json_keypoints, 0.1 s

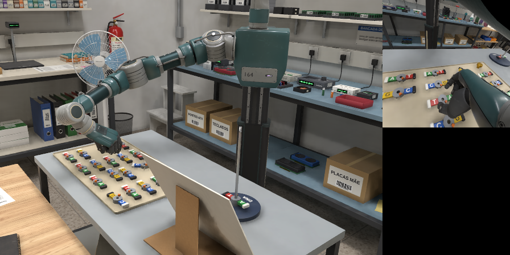R 387 -487 904, -40 -11 -91, -26 96 0, 23, tips 15 20 124, 15 74 125, 6 43 74, -10 40 66, -21 39 59. Base. Camera 1581 106 1457, -92 -22 -33, -24 97 2
{"arm": {"points": [435.0, -473.6, 1013.4, 392.4, -507.3, 904.3, 381.0, -465.8, 904.4], "thumb": [15.3, 20.2, 124.1], "index": [15.3, 73.5, 125.0], "middle": [6.5, 43.0, 73.7], "ring": [-9.6, 40.3, 65.9], "little": [-21.4, 39.4, 59.5]}, "base": [0.0, 0.0, 0.000]}

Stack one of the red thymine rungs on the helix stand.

{"arm": {"points": [435.2, -473.0, 1008.5, 392.6, -506.9, 899.4, 381.2, -465.4, 899.4], "thumb": [15.4, 20.3, 124.1], "index": [15.3, 72.6, 125.0], "middle": [6.5, 43.1, 73.8], "ring": [-9.6, 40.0, 65.4], "little": [-20.9, 39.5, 58.8]}}
